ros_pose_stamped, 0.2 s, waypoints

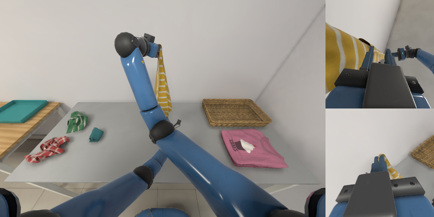R 705 27 1465, 89 -39 -23, -44 -87 -24, 2. L 636 33 1114, 50 50 70, -85 15 50, 32. Base. Head 0 42. Camera 114 0 1601, 74 0 -67, 0 -100 0
right_pose: {position: {x: 0.7053, y: 0.0270, z: 1.4645}, orientation: {x: 0.741, y: -0.253, z: 0.619, w: 0.050}}
right_gripper: {position: 0.0020}
left_pose: {position: {x: 0.6358, y: 0.0328, z: 1.1144}, orientation: {x: 0.000, y: 0.385, z: 0.652, w: 0.653}}
left_gripper: {position: 0.0317}
base: {forward: 0.0000, left: 0.0000, turn_left: 0.000}
head: {pan: 0.000, tilt: 0.734}

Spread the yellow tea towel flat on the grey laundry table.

right_pose: {position: {x: 0.7060, y: 0.0265, z: 1.4648}, orientation: {x: 0.742, y: -0.253, z: 0.619, w: 0.049}}
right_gripper: {position: 0.0000}
left_pose: {position: {x: 0.6558, y: 0.0348, z: 1.1264}, orientation: {x: 0.042, y: 0.331, z: 0.721, w: 0.608}}
base: {forward: 0.0002, left: 0.0000, turn_left: 0.000}
head: {pan: 0.000, tilt: 0.736}
